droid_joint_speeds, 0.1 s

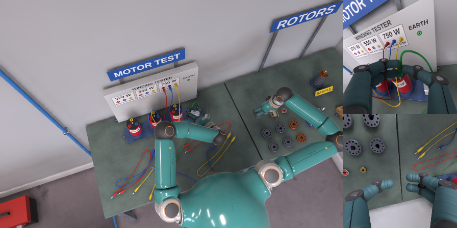R joints 140 116 -106 119 112 -83 -61, 399 -383 192, 9 20 -98, 0 98 20, 23, tips 0 -20 129, 12 19 130, -12 19 130. L joints 140 20 -104 109 -132 112 19, 537 -29 241, 93 30 -20, 19 -89 -41, 4, tips 0 12 130, 12 -7 130, -12 -10 131. Torso joints 395. Base. Camera -72 202 1548, 42 -9 -90, -30 -95 -5

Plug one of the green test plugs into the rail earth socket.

[-0.02, -0.01, -0.03, 0.00, -0.01, 0.03, -0.01, 0.82, 0.000, 0.000, 0.000, 0.000, 0.000, 0.000, 0.000, 0.000, 0.000, -0.05, -0.94, -0.59, -1.39, 0.61, -0.50, 1.02, 1.00, 0.000, 0.000, 0.000, 0.000, 0.000, 0.000, 0.000, 0.000, 0.000, 0.009, 0.000, 0.000, 0.00]
